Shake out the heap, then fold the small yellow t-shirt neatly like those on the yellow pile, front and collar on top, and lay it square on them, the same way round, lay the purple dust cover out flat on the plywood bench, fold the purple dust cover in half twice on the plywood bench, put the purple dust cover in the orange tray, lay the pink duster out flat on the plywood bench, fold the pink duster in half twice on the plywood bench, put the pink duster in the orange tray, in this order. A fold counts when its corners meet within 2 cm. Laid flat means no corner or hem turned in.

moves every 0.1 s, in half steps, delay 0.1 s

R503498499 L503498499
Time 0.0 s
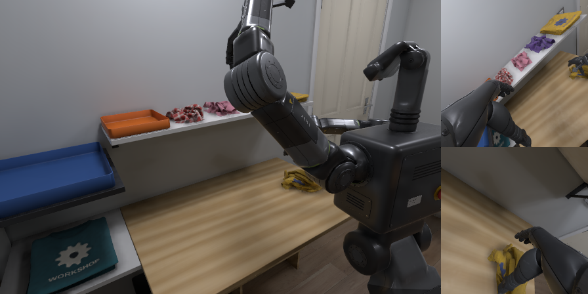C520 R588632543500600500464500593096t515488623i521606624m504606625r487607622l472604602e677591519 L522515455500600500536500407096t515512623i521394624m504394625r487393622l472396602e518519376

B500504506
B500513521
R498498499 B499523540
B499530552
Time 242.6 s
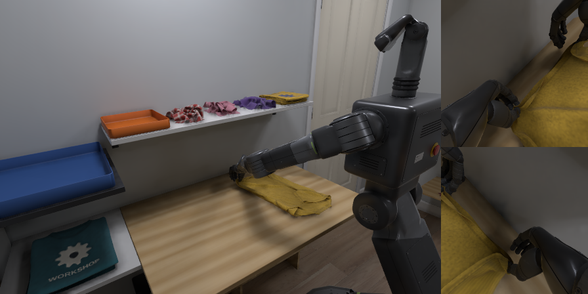C520 R566674605480597516425474561026t515526624i521567625m504567625r488568622l473568610e646598537 L521674568494598521529521407000t516457622i521444625m504445624r487448622l473445609e536601463

hold
hold
hold
hold
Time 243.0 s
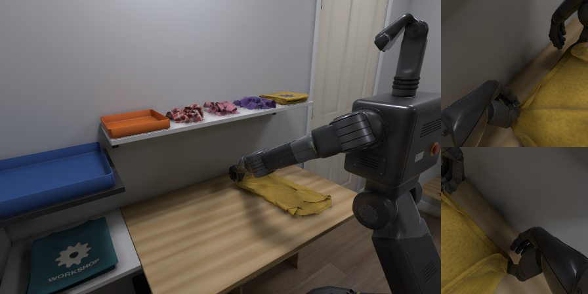C520 R566676605480597516425474560026t515526624i521567625m504567625r488568622l473570609e642599533 L521674567494598520529521407000t516457622i521444625m504445624r487448622l473445609e536601463

hold
hold
R497476501t500498500i500502500m500502500r500502500l500502500e519486523
R501468498498498499500
R508466498
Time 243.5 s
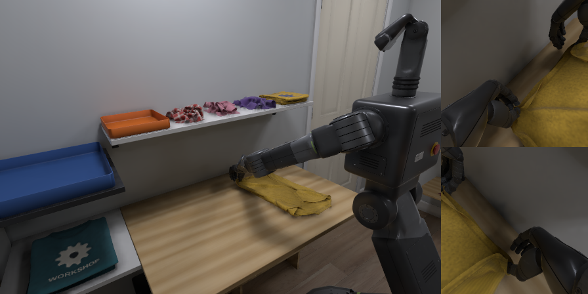C520 R565675605480597516425474560027t515526624i521568625m504568625r488568622l473571609e643599535 L521674567494598520529521407000t516457622i521444625m504445624r487448622l473445609e536601463

R511466490497496498500
R508450486496488495500
R511442474494480491500
R516446451495472490500
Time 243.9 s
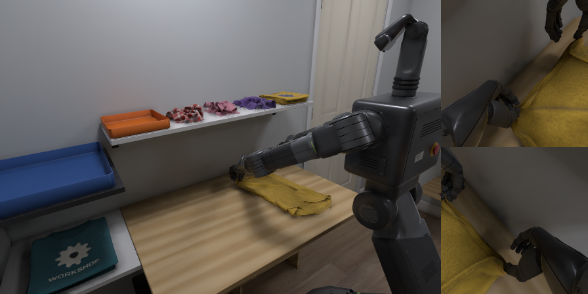C520 R566668604482597514421477557030t515524624i521569625m504569625r488570622l473572609e651590544 L521674567494598520529521407000t516457622i521444625m504445624r487448622l473445609e536601463

R523454427495468490500
R530462408495468490500
R533470400494468491500e556454527
R528480400494466491500
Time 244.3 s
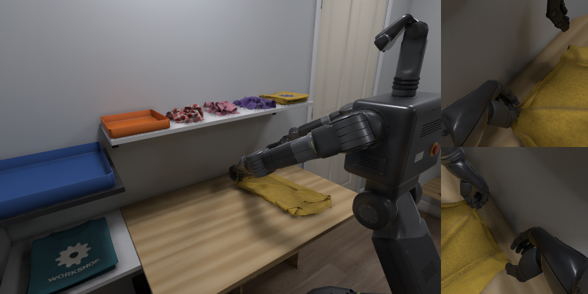C520 R570659592487599508410485541030t515524624i521569625m504569625r488570622l473572609e664579552 L521674567494598520529521407000t516457622i521444625m504445624r487448622l473445609e536601463

R524488407495466490500
R519494415496464491500
R516496423499464495500
R516500428498466496500
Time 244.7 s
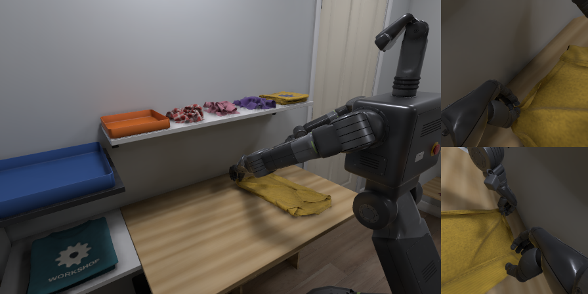C520 R576656574492600502402492518030t515524624i521569625m504569625r488570622l473572609e671574555 L521674567494598520529521407000t516457622i521444625m504445624r487448622l473445609e536601463

R515500429499466497500e513506501
R514502431500464496500
R513502433500464496500
R511504432499466495500
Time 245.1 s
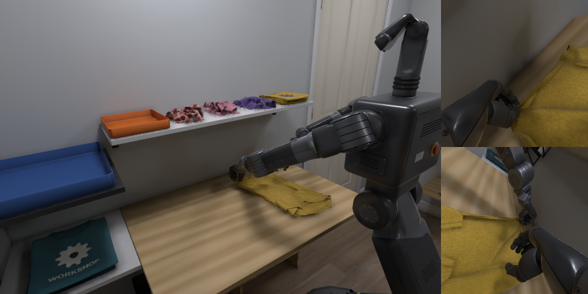C520 R579657560495600501400495494030t515524624i521569625m504569625r488570622l473572609e675575556 L521674567494598520529521407000t516457622i521444625m504445624r487448622l473445609e536601463

R511506432499466497500
R510506434499466497500
R511506432500466496500e490510496
R510506429500466496500e483506497
